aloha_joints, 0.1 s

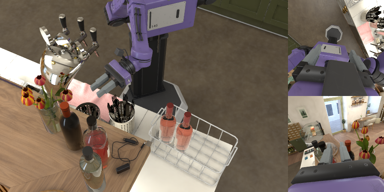R joints 153 -10 -19 71 96 63 73, 631 -469 357, 38 -92 -12, -93 -38 0, 26. L joints 170 -1 62 57 62 -161 129, 293 -21 390, 0 0 -100, 0 -100 0, 94. Torso joints 831. Camera 1415 -576 1486, -52 19 -83, 33 95 1
[2.961, -0.014, 1.090, 0.988, 1.076, -2.813, 2.252, 1.00, 2.671, -0.180, -0.331, 1.241, 1.679, 1.091, 1.274, 0.28, 0.831]

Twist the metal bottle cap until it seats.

[2.961, -0.015, 1.089, 0.987, 1.078, -2.815, 2.253, 1.00, 2.483, -0.165, -0.421, 1.090, 1.678, 1.303, 1.242, 0.39, 0.831]
